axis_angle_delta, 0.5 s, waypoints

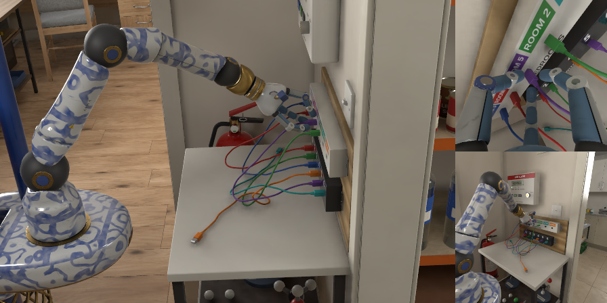R 701 202 1076, 81 1 -58, -58 -2 -81, 27, tips 0 -20 146, 19 12 146, -18 12 147. Base. Camera 553 -1216 1763, -4 88 -48, 100 1 -6

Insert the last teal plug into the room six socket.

position: -6.6 3.5 4.2; rotation: -0.02 0.41 0.91 9.0; gripper: 2.6; thumb: 0.0 -0.1 0.0; index: -0.1 -0.1 0.0; middle: 0.0 0.0 0.0
